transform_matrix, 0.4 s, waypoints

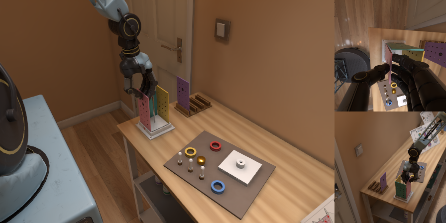R 518 394 1022, 15 3 -99, 99 -1 15, 0, tips 0 -12 175, 30 9 178, 0 9 178, -30 9 178. Base. Camera 158 -308 1474, 46 68 -57, 81 -58 -3
matrix: 0.009 0.989 0.148 0.518 1.000 -0.014 0.028 0.394 0.030 0.147 -0.989 1.022; gripper: 0.000; thumb: 0.000 -0.012 0.175; index: 0.030 0.009 0.178; middle: 0.000 0.009 0.178; ring: -0.030 0.009 0.178
base: 0.000 0.000 0.000

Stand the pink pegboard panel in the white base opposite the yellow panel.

matrix: 0.010 0.989 0.148 0.518 1.000 -0.014 0.028 0.389 0.029 0.148 -0.989 1.021; thumb: 0.000 0.010 0.163; index: 0.030 -0.002 0.173; middle: 0.000 -0.005 0.172; ring: -0.030 -0.002 0.173
